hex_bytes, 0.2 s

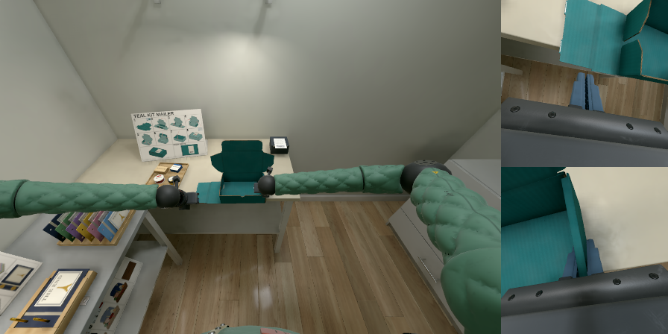R 74 720 605, 0 82 58, 100 0 1, 9. L -258 675 499, 20 82 53, 98 -21 -5, 2. Base. Head 0 42. Camera 1543, 0 68 74, 100 0 0

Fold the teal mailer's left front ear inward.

800804801800800800F5C70477F8959949AC89FF20800800800800800
